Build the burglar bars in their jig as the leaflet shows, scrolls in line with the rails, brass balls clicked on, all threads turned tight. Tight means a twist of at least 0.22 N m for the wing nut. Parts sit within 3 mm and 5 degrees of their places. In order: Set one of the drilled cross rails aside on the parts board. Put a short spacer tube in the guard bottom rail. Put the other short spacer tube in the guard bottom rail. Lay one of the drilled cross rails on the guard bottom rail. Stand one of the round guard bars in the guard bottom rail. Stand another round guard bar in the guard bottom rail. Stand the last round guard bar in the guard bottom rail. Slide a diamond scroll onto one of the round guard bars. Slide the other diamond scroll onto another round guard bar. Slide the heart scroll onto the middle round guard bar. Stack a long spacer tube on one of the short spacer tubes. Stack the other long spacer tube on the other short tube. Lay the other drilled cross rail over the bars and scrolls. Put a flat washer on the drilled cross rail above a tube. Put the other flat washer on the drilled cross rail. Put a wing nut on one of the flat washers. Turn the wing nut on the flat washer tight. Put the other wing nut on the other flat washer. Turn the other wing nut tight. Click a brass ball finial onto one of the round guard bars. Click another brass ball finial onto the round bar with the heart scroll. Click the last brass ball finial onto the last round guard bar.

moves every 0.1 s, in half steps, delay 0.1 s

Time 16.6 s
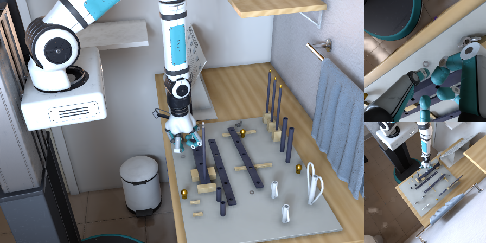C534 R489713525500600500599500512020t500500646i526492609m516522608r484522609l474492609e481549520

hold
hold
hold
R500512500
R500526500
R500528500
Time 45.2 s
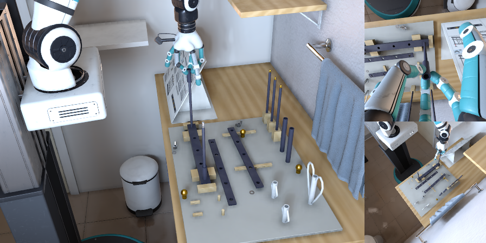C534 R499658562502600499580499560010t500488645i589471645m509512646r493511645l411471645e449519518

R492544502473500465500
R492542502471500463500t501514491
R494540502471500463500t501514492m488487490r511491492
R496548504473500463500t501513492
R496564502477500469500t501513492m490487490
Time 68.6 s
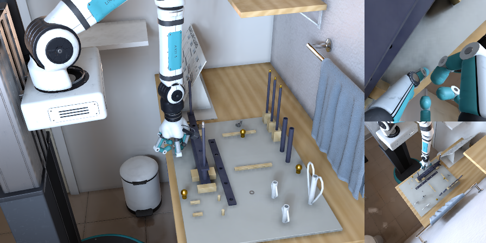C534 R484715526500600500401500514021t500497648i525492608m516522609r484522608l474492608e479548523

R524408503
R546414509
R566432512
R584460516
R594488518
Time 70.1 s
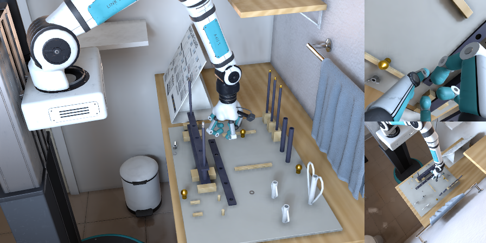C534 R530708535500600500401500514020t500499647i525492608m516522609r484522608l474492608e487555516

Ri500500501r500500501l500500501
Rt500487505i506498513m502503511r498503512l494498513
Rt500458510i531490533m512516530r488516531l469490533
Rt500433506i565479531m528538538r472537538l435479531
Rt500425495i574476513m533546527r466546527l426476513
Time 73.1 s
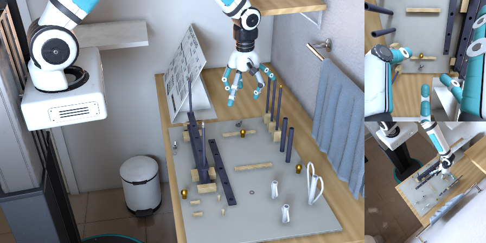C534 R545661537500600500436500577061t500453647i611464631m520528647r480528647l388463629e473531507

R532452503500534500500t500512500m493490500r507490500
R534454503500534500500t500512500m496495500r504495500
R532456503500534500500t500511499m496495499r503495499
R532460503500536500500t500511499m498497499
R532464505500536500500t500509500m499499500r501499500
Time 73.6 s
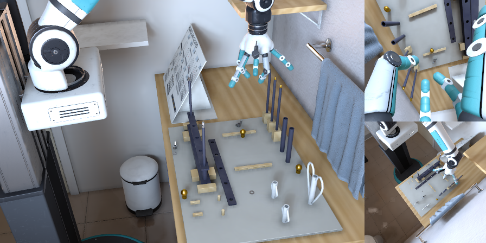C534 R555649538500600500465500594034t500471646i611464631m513519647r486519647l388463629e474532507

R532468505500534500500t500506498i501500499m496494497r505494497l502501502
R530470503502534500500t500499500i502499498m500499500r501499500l499500500
R530474503502534500500t500501500
R528478503500536500500t500503499i502499498m499498499r501498499l499500500
R526484503500536500500t500514493i498501501m493491494r507491494l505502504
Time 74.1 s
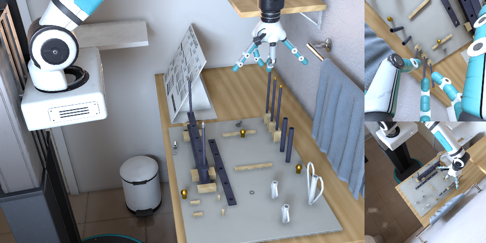C534 R564641540500600500498500600027t500476646i612463630m512516646r488516646l387463629e477535507

R526488503500534500500t500500501i501500499m501501501r499501501l501500501
R524494503500534500500t500499501i501500499m500501501r499501501
R522498503500536498500t500503499i501500499m498498499r502498499l499499499
R518504504500536498500t500499502i503499497m502503502r497503502l497499497
R516508504500534500500i504499497
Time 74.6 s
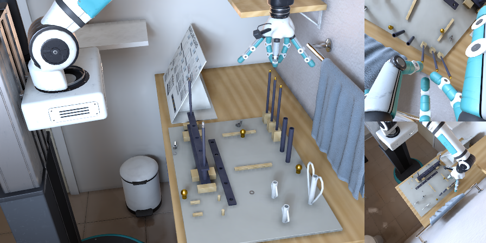C534 R571641542500600500532500595016t500483643i609465633m509512644r491513644l389464631e481541509

R514514504500534500500i504499496m504505502
R514520502502534500500t500498501r498503501
R512526502502534500500
R510532500500536498500
R508536502500536498500
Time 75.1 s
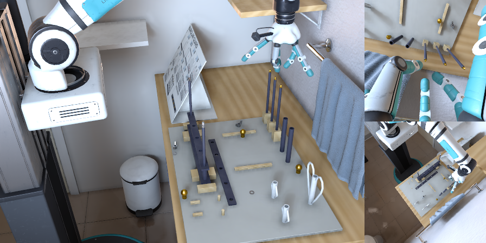C534 R575647543500600500562500579027t500479647i613464629m513517646r487517647l389464631e485547510

R504540502500534500500
R504544500500534500500
R504548500500536500500
R502550498502534500500
R500548498502530498500
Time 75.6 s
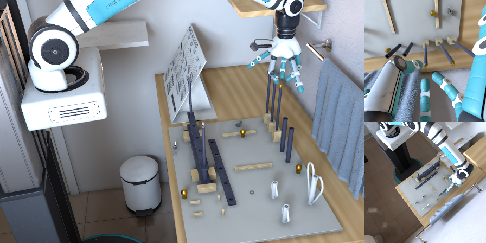C534 R576661544500600500584500554027t500479647i613464629m513517646r487518647l389464631e489555511

R500542498500526498500
R498534498500522500500
R498528498500516500500
R500514498500508500500
hold
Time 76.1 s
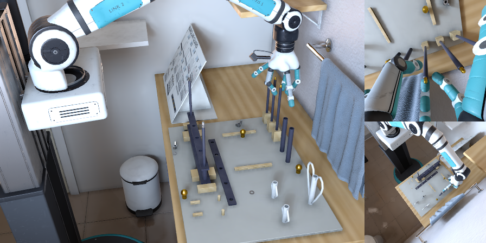C534 R576670544500600500593500538027t500479647i613464629m513517646r487518647l389464631e491560512

hold
hold
hold
R498518498t500504500m498498500r502497500
R498540498t500507500m496495500r504494500
R498550498t500508500m494492500r506491500
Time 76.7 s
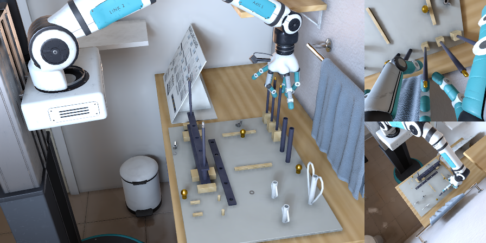C534 R576674544500600500593500538022t500482647i613464629m512516646r488516647l389464631e492563513

R498548498m497496500r504495500
R498542498t500505500m497496500r504495499
R498532498t500503499i499500501m498498499r503497498
R498518498t500510494i496501504m494492495r506492494l501500500
Rt500501500i500500501m499498500r501499500l498500498
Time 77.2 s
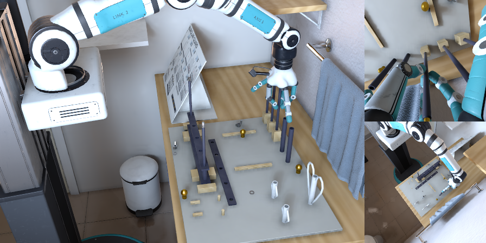C534 R576685544500600500593500538005t500490645i612464630m507510646r494508645l390464632e494570513

Rt500503499i499500501m498498499r502498499l498500498
Rt500508496i498501502m496494496r504495497l499500499
Rt500514491i495502505m493490492r508490492l502501502
Rt500511493i493502506m494491494r506492494l505501504
Rt500509494i493502506m495493495r505493495l506502504
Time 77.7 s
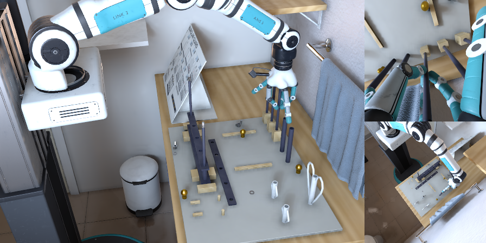C534 R576685544500600500593500538004t500491645i608465634m507509646r494508645l394466635e494570513

Rt500509495i493502505l505502504
R498494498l505502504
R498476498t500510494i497501502m494492494l507502504
R498456498i495501503l503501502
R498438496i495502503m494493495
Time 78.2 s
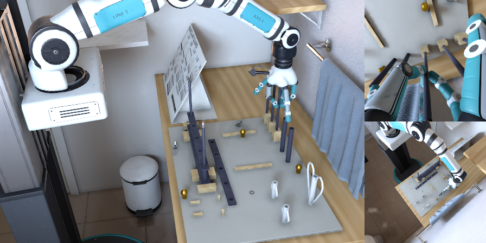C534 R576680544500600500593500538004t500490646i600468640m507509646r494508645l403469642e493567513

R496426496t500509494l503501501
R486412496i496501502l503501502
R468408497i496501502
R440424496500502500500t500510494i496501502m494492494r506493495l504501502
R416448496t500511494i496501502m494491494l502500501
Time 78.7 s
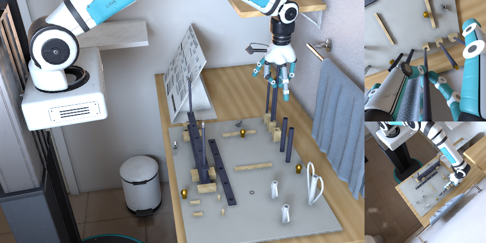C534 R569659544500600500593500537004t500490645i593470643m507509646r494508645l405469643e485548511

R404468496t500511493r506492494l501500500
R400482495i497501501l501500500
R398490493m493491494
R396492495t500510494l503501501
R396492495
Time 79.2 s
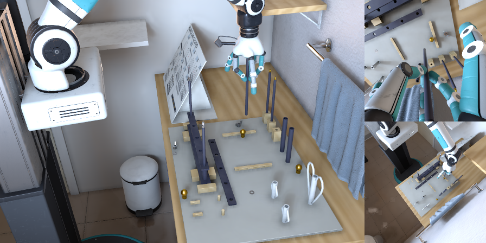C534 R542654543501600500593499537004t500491645i589471645m507509646r494508645l408470644e469528509

R396492495l503501501
R396492495
R398496495
R406510494m493492494r506493495
R418524496
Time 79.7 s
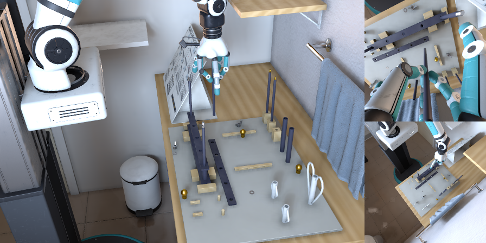C534 R514655542501600500593499537004t500491645i589471645m507509646r494508645l411471645e453517507

R446536495
R474540497m494492494
R490526496t500509495
hold
hold
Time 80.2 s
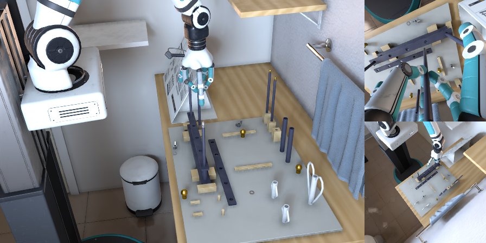C534 R506662542500600500593500537004t500490646i589471645m507509646r494508646l411471645e454518509

hold
Rm494493495r505494496
hold
hold
R488496500t500508495
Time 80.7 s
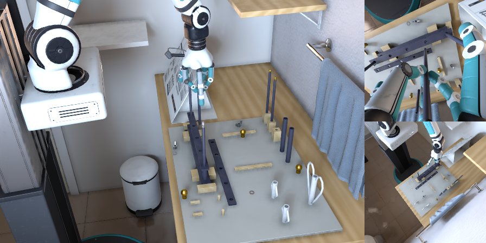C534 R506662542500600500593500537005t500490646i589471645m507509646r494508646l411471645e454518509

R478496503
R474496503r505494496
R476498501
R484500500
R488504500
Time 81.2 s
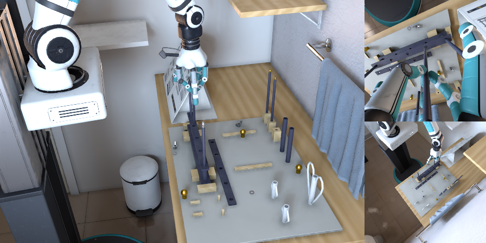C534 R501662543500600500593500537005t500490646i589471645m507509646r494508646l411471645e451517509

R492506500
R496510498
R500512498
R500512498
R498508496
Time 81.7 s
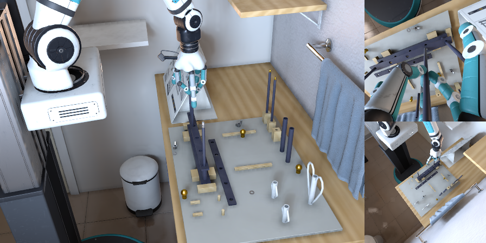C534 R500665544500600500593500537004t500491645i589471645m506509646r494508646l411471645e453518511

hold
Rt500508496r506493495
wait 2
R504490496
R512478492
R522478489m495493495r506495495
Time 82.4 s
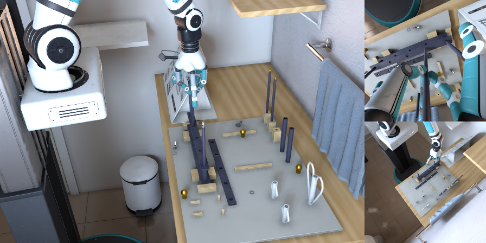C534 R502663543500600500593500537004t500490646i589471645m507509646r494507646l411471645e452517510

R528484489t500508496m495494496r505495496
R520492491t500507496r505496496
hold
Rt500506496m496494496r504496497
Rm496495496r504496497
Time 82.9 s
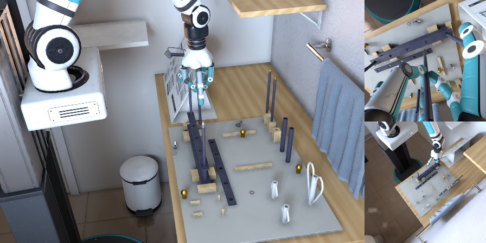C534 R506662542500600500593500537005t500490646i589471645m507509646r494508646l411471645e453517509

Rt500506497
Rt500507496m495494495r505495496
Rt500509495m494493495r506494495
hold
hold
